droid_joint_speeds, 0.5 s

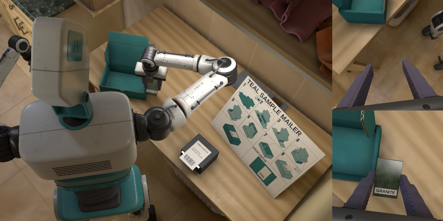R joints 95 61 -109 122 75 -75 83, 408 -273 101, 13 -5 -99, -34 -94 0, 52. L joints 54 34 -48 89 80 -93 -55, 495 128 122, -5 -42 -91, -99 12 0, 62. Torso joints 400. Base. Camera -463 -167 1430, 48 -10 -87, -16 -99 2

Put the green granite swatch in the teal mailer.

[-0.09, -0.76, 0.08, -0.55, 0.11, 0.02, 0.21, 0.64, 0.01, 0.00, 0.00, 0.01, 0.00, -0.01, 0.01, 0.52, -0.004, 0.000, 0.000, 0.000]
